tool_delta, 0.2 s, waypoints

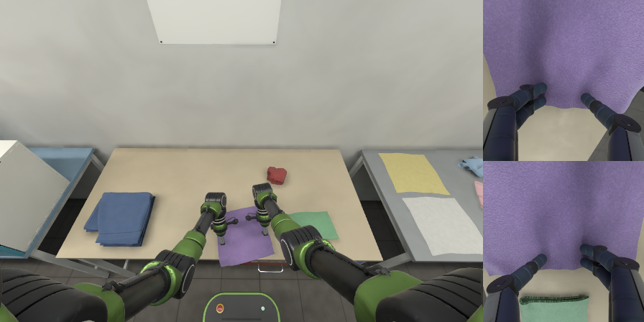R 104 993 365, 0 100 1, -18 -1 98, 50, tips 0 -34 145, 12 33 147, -12 33 146. L -97 993 324, -1 100 1, 19 2 -98, 51, tips 0 35 146, 12 -33 147, -12 -33 146. Base. Head 0 52. Camera 1796, 0 78 62, 100 0 0

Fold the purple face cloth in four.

R500495493500500495501t500500500i500500500m500500500 L500513492499500496501t500499500i500500500m500499500 B500500500 E501500
